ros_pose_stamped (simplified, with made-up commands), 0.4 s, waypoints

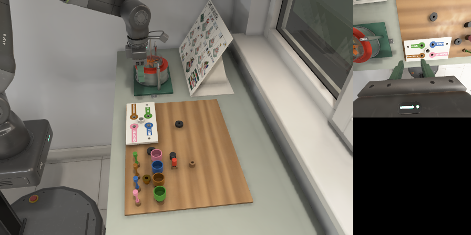R 529 152 184, 0 0 -100, 0 -100 0, 46. Base. Camera 541 -761 773, 10 74 -66, 99 -12 0
pose: {position: {x: 0.5294, y: 0.1517, z: 0.1840}, orientation: {x: -1.000, y: 0.001, z: 0.001, w: 0.002}}
gripper: {position: 0.0462}
base: {forward: 0.0000, left: 0.0000, turn_left: 0.000}

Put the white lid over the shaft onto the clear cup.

pose: {position: {x: 0.5151, y: 0.0757, z: 0.0842}, orientation: {x: -1.000, y: 0.001, z: 0.001, w: 0.000}}
base: {forward: -0.0001, left: 0.0000, turn_left: 0.000}
